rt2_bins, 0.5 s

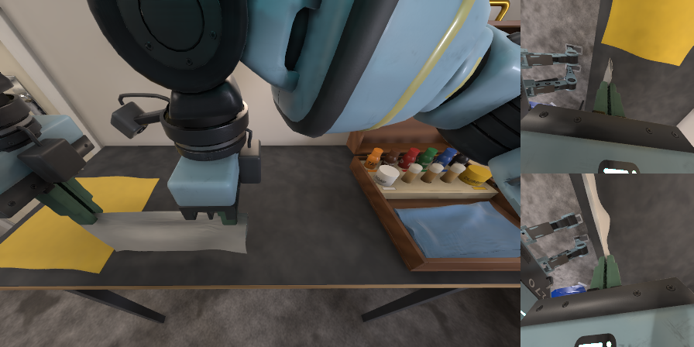R 369 43 150, 1 -1 -100, 100 0 1, 3. L 369 245 151, 0 -1 -100, 100 1 0, 3. Base. Head 0 43. Camera 228 0 360, 73 0 -68, 0 -100 0

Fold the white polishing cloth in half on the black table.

0 129 128 120 128 128 128 251 129 128 120 128 128 130 251 128 128 128 128 128
